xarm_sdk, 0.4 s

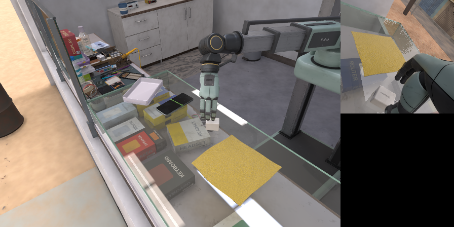R 737 -53 80, 0 0 -100, 71 70 0, 58, tips 15 10 124, 21 83 126, 4 83 125, -12 84 122. Camera 1183 425 591, -39 -68 -62, -83 55 -9
arm.set_servo_cartesian([737.5, -53.0, 80.3, -180.0, -0.1, 134.7])
arm.set_gripper_position(510)
arm.move_thumb(14.9, 10.4, 124.5)
arm.move_index(21.0, 83.0, 125.6)
arm.move_middle(4.1, 83.0, 125.4)
arm.move_ring(-12.5, 83.6, 121.7)

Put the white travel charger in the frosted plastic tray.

arm.set_servo_cartesian([734.4, -50.8, 67.2, -179.9, -0.1, 135.0])
arm.set_gripper_position(464)
arm.move_thumb(14.9, 14.9, 124.5)
arm.move_index(21.0, 81.0, 125.6)
arm.move_middle(4.1, 81.0, 125.4)
arm.move_ring(-12.5, 80.1, 121.7)
